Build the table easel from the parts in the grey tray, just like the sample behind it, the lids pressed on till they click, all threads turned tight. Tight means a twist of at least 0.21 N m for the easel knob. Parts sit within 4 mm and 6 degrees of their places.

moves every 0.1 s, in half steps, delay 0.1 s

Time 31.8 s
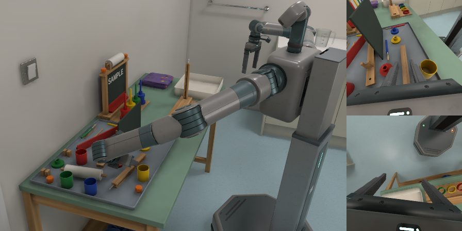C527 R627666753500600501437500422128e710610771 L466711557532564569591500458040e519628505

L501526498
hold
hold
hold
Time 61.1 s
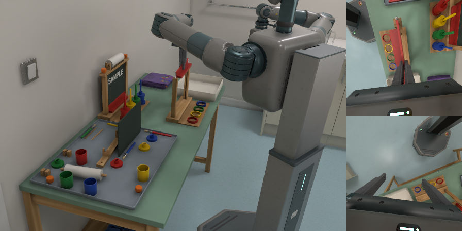C527 R624637717500600500424500435128e708581718 L521655712500600502404500529005e494577630

L501506498e513502511
L501504498
hold
hold
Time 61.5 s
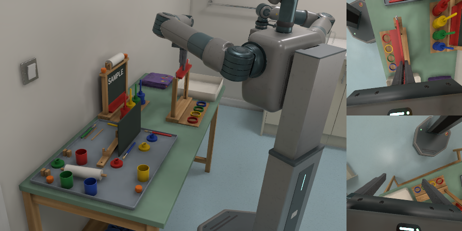C527 R624637717500600500424500435128e708581718 L521656712500600500404500529005e496577631

hold
L499512496
L499530496
L499562496
L499586496
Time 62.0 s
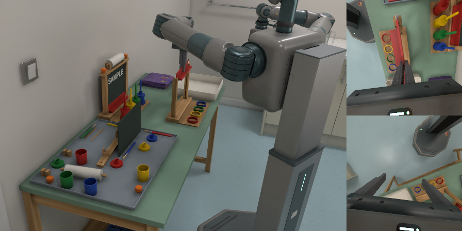C527 R624637717500600501424500435128e708581718 L521659712500600501404500529005e496578631

L501606498e510564512
L501614498
L501616498
L501614496
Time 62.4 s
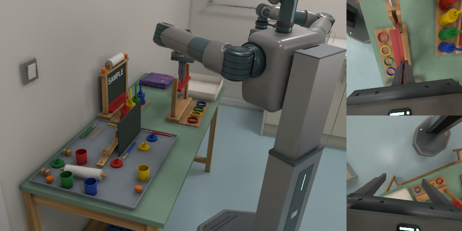C527 R624637717500600500424500435128e708582718 L521677713500600500404500529005e496588633

L499614496
L499612496e523578508
L499606496e526570510
L501592496e528562510
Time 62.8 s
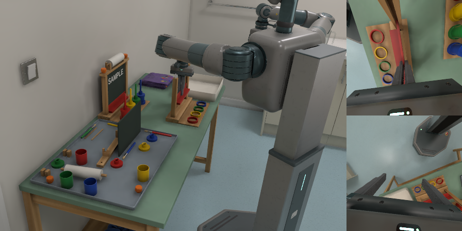C527 R624637717500600501424500435128e708582718 L521697712500600500404500529005e499601634

L501570498e525548507
L499548497
L499530497
L499522496
